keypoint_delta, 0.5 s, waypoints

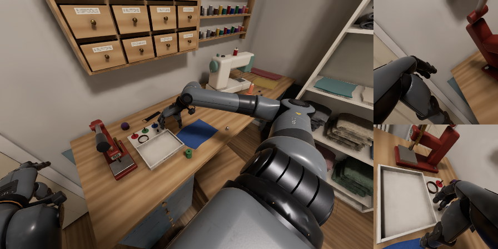R -81 453 469, -1 100 0, -100 -1 1, 73, tips 17 1 124, 27 90 125, 6 91 125, -16 90 121. L -434 398 160, -28 90 33, 59 43 -68, 96, tips 17 13 122, 29 -106 123, 6 -107 125, -18 -107 121. Base. Head -41 43. Camera 554, 0 69 73, 100 0 0

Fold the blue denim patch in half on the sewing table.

R591501549462499518544501480t500519500i499484500m500478500r501483500 L500500500 B500500500
